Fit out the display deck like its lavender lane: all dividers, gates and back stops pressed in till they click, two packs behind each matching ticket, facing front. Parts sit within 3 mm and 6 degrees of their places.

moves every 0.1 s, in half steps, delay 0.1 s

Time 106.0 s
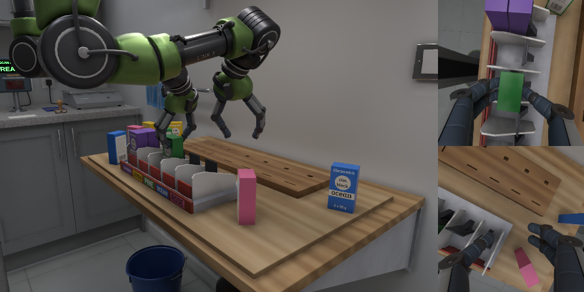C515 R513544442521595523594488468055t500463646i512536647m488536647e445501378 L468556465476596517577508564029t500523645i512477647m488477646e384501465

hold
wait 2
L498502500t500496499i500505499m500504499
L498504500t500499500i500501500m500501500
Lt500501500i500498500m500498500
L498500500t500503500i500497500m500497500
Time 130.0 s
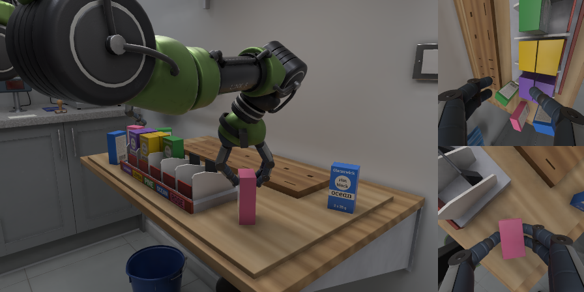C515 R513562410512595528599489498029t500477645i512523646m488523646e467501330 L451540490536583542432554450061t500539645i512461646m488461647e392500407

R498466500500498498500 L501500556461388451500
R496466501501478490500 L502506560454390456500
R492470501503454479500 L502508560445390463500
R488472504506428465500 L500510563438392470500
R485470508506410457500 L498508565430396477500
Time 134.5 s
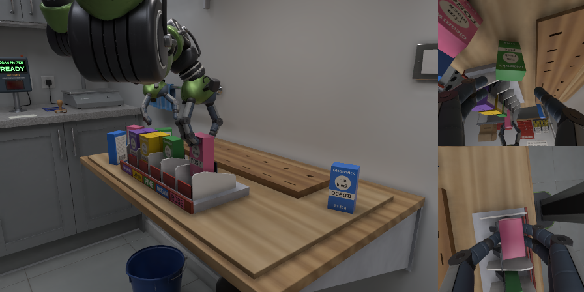C515 R489549437506596471420488441029t500477645i512523646m488523647e469497356 L450550531526584452594490534078t500548646i512453646m488453647e408487467

R504526501
R502516500
R502512498
hold
hold
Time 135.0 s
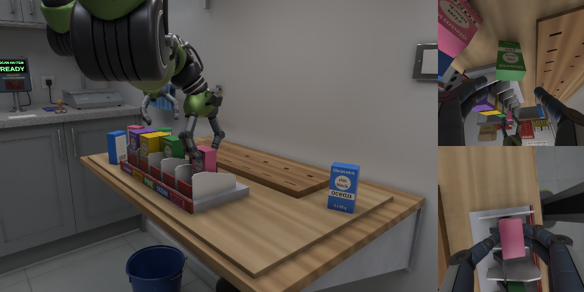C515 R490556438506596472420488441029t500477645i512523646m488523647e470497357 L450550531526584452594490533078t500548646i512453646m488453647e408487467

hold
R499502496t500505499i500496500m500495499 L501528496t500496500i500505500m500505500
R499504496t500499500i500499500m500499500 L501558496500502500500
Rt500498500i500501500m500501500 L501564496t500496500i500505500
R500500498t500497500i500502500m500502500 L500548498t500496500i500505500m500505500
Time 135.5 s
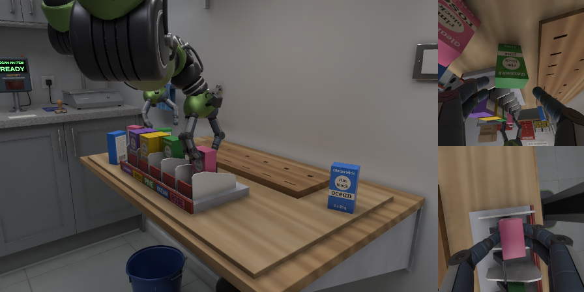C515 R490557438506596472420488441031t500476645i512524647m488524647e470497357 L450557530526584452594490533071t500545646i512457646m488456647e408486468

R500478498t500497500i500504500m500504500 L499526496t500496500i500505500m500505500
R501454496500504500500t500492500i500508500m500508500 L499510496t500496500i500505500m500505500
R509444491508526501500t500484500i500516500m500515500 Lt500495500i500505500m500505500
R522448485518554502500t500480500i500520500m500519500 Lt500495500i500505500m500505500
R542460480527584503500i500515500 Lt500495500i500505500m500505500
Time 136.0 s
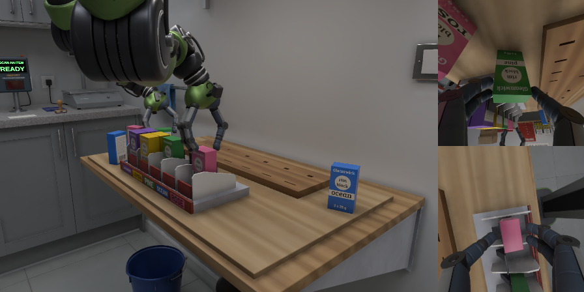C515 R491550437503597474415489448055t500463646i512536647m488536647e470497356 L450562530526584452594490533058t500539646i512463646m488463647e408484471

R560470480530604500500 Lt500495500i500505500m500505500
R574484478530614498500 Lt500500499i500500501m500505500
R582496479530618496500 Lt500497499i500502500m500502500
R586506481530618496500t500499500 Lt500492498i500505499m500504499
R586510483530618498500 L500494498t500487498i500508498m500507498
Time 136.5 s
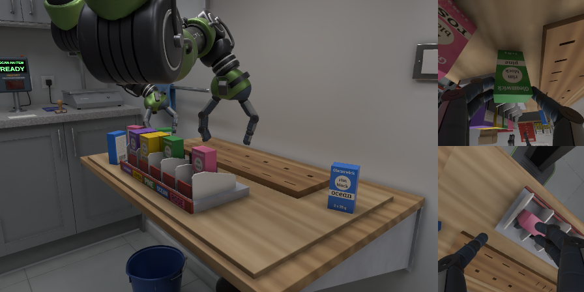C515 R506545434493600501404493526078t500452645i512547647m488547647e473498354 L450562530526584452594490533053t500537645i512466647m488466647e408484471

R586514483531618502500 L499478496i500508498m500508498
R584514483533618504500 L499460494504504499500t500488498i500509498m500510498
R584516481533618508500 L500454486519520493500t500489498i500510498
R584516481534618512500 L503456473537540487500
R584514481534618516500 L504458451556564481500
